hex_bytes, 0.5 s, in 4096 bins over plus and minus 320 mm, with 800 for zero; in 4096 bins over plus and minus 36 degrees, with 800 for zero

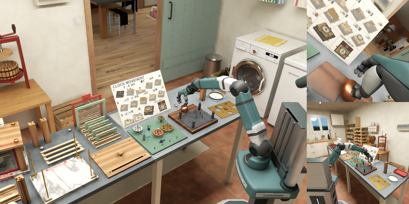R 241 1099 1755, 1 100 0, -56 0 83, 40, tips 3 14 124, 21 69 125, 4 69 125. Base. Camera 1186, 2 53 85, 100 -3 0

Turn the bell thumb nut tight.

7B572D8057F97F983DB257FE804802800800800800800800805800813
